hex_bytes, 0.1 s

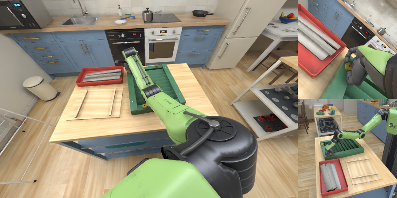R -155 489 653, 0 100 0, -29 0 96, 12, tips 7 29 106, 28 66 108, 6 44 71, -10 41 62. Base. Head -35 52. Camera 540, 0 79 62, 100 0 0

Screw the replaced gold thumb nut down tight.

800800800800800800F2F8228187FF7E87D77F4800800800800800800800800800800800
